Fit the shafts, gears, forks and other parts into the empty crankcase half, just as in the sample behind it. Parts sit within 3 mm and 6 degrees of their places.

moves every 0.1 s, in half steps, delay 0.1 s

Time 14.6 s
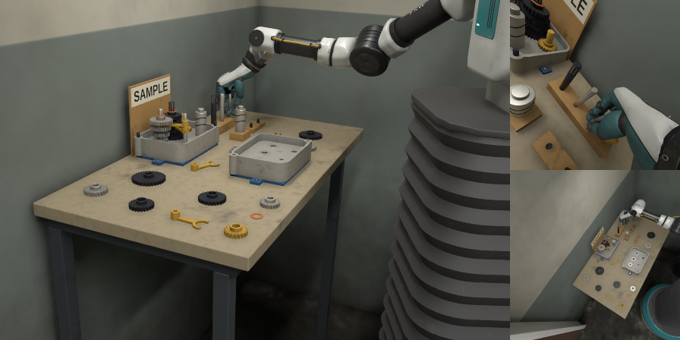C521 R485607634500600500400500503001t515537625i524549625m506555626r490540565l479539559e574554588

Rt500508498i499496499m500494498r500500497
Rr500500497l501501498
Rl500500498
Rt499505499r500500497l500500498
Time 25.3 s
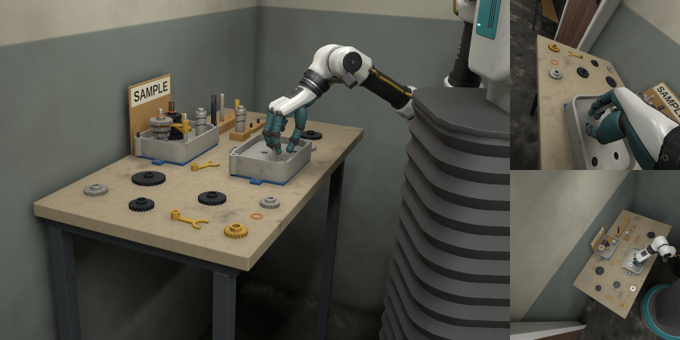C521 R521602541491599492412488454016t515531625i524562625m506562626r490540566l479539560e620585559

hold
R500496497
hold
hold
hold
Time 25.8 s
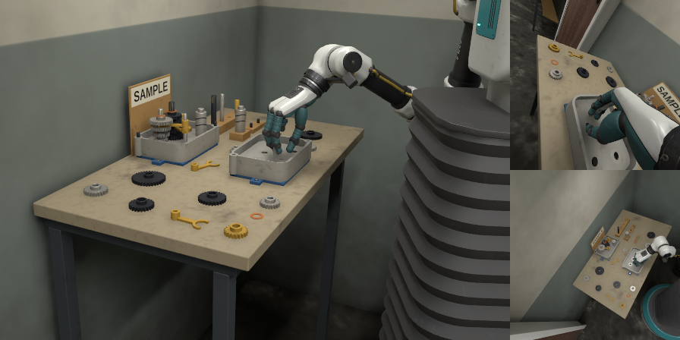C521 R521602541491599492412488454017t515531625i524563625m506562626r490540566l479539560e620585559

Rm502500500
Rm502500499
hold
Rm502500499
hold
Rm502500500
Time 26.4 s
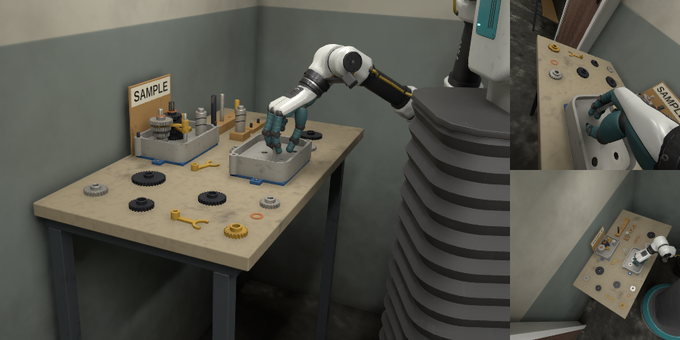C521 R521602541491599492412488454017t515531625i524563625m506563625r490540566l479539560e620585559

hold
hold
R500496500500496494500
R497496503501490489500
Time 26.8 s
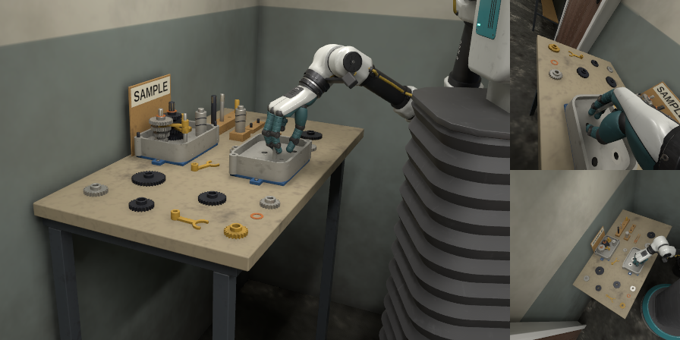C521 R521602541492599492412490453017t515531625i524563625m506563625r490540566l479539560e619585559

R496496504502488485500
R496496504501488483500
R496496501501488483500
R496494501502488485500
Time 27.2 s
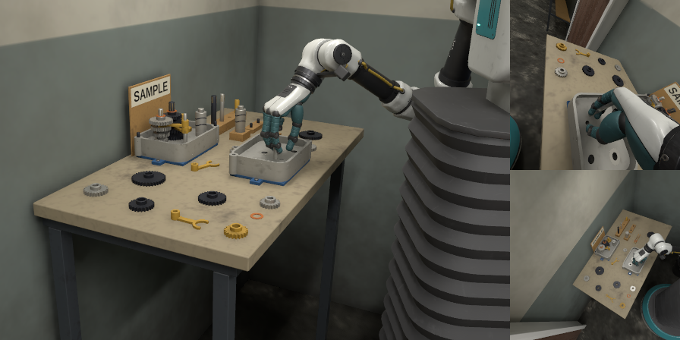C521 R521602542505600493416500445017t515531625i524563625m506563625r490540566l479539560e611584563

R497494503501490486500
R497494503500490484500m502500501
R497496503501488483500
R496496501502488485500i497498500
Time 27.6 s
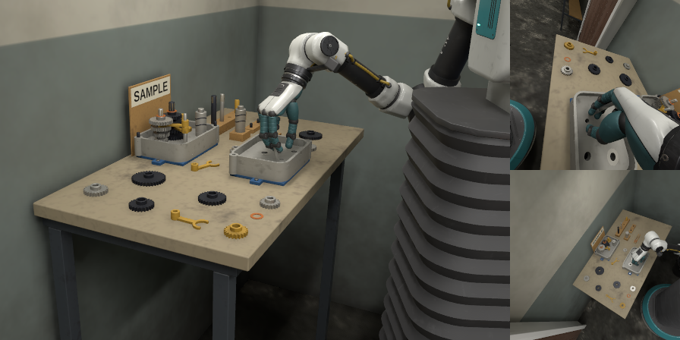C521 R520601543517598494422510439017t515531625i524563625m506563626r490540566l479539560e603582563

R496496501501488486500
R497496503501488486500
R497496505502488485500m502499499
R497496503501490483500
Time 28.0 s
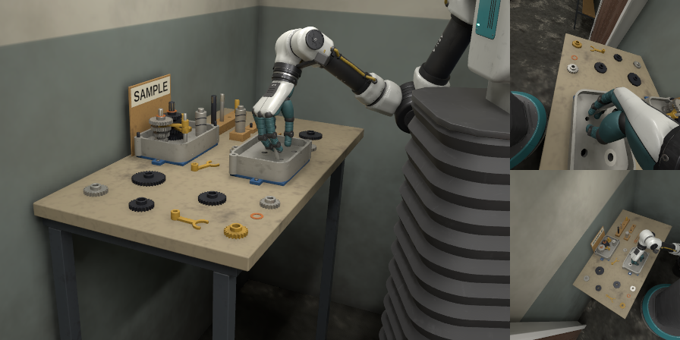C521 R520601544528596497429518432018t515531625i524563626m506563626r490540566l479539560e595581562

R496496501501490483500i497498499
R497496500501490486500
hold
R500496500
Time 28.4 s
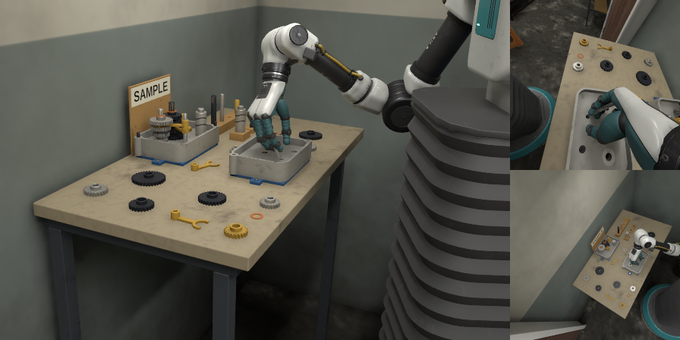C521 R520601545537593499435525428017t515531625i524563626m506563625r490540566l479539560e589580560

Rm502499500
hold
Ri497497499
hold
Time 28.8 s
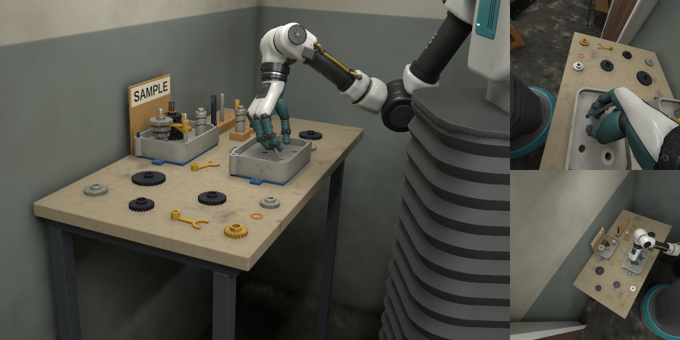C521 R519601545537593500435525428017t515531625i524563626m506563625r490540566l479539560e588580560

R503496497m502498500
R503496497500498500500
Rm502498499
Rm502499499
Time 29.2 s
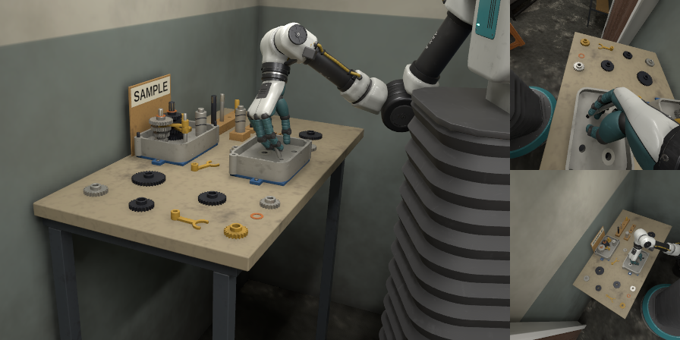C521 R520601545537593500436525428017t515531625i524562625m506563626r490540566l479539560e588580560

hold
hold
Ri497498499
hold
hold
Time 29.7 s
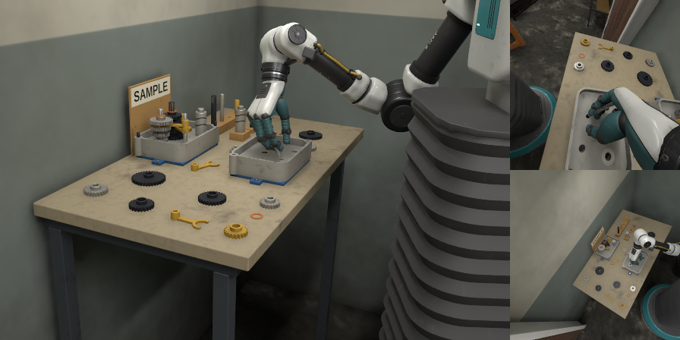C521 R520601545537593500436525428017t515531625i524562625m506563625r490540566l479539560e588580560

Ri497499499
hold
hold
hold
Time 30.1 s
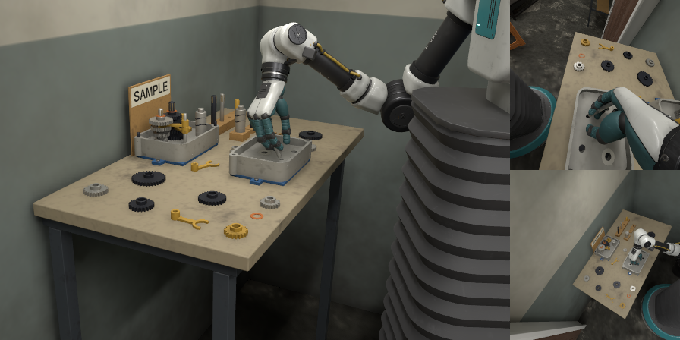C521 R520601545537593500436525428017t515531625i524563625m506563625r490540566l479539560e588580560

Rm503499500
Ri497498500
hold
hold
hold
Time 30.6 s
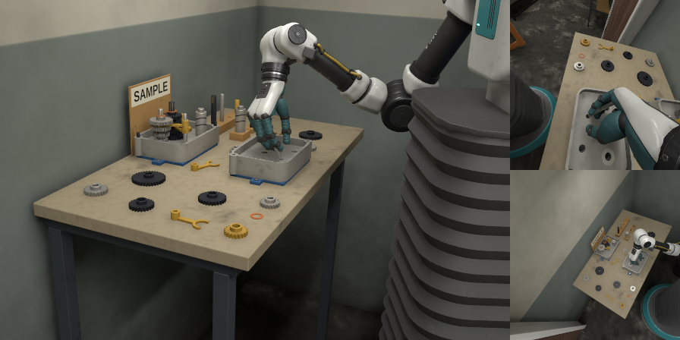C521 R520601545537593500436525428018t515531625i524563625m506564625r490540566l479539560e588580560

hold
Rm502498500
hold
hold
Rm502498499
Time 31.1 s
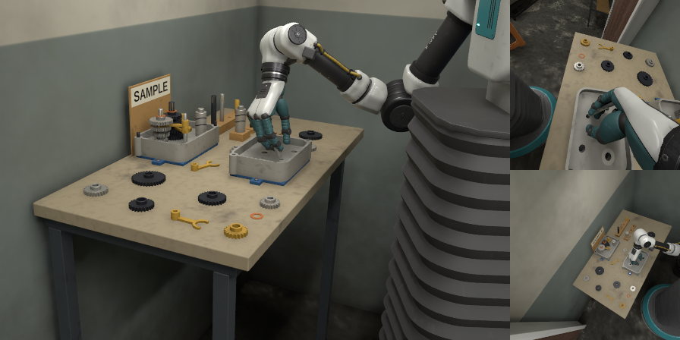C521 R520601545537593500436525428017t515531625i524563625m506563626r490540566l479539560e588580560

hold
hold
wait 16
Rm503498499
hold
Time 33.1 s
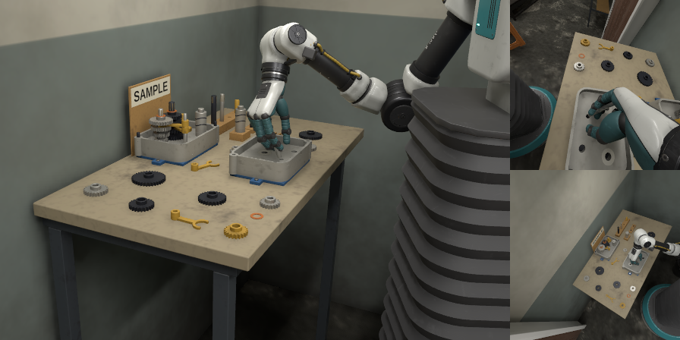C521 R520601545537593500436525428017t515531625i524563625m506563625r490540566l479539560e588580560

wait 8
Rm502498498
hold
hold
hold
